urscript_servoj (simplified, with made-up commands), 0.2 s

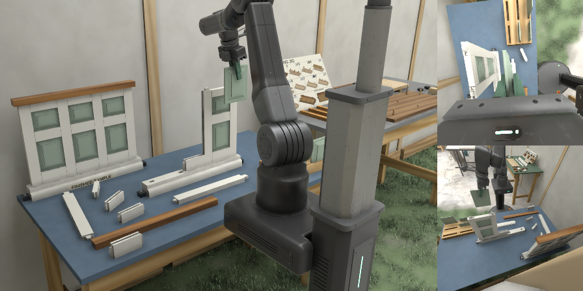R joints 17 37 64 -15 75 77, 583 -285 455, 0 -26 -96, -100 0 0, 13. Torso joints 519. Base. Camera -674 817 821, 73 -58 -37, -63 -78 0
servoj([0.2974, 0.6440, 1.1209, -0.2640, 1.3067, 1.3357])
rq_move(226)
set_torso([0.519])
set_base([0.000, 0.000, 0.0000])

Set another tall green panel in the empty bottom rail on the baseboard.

servoj([0.2064, 0.6268, 1.0988, -0.2630, 1.3678, 1.4129])
rq_move(255)
set_base([0.000, 0.000, 0.0001])
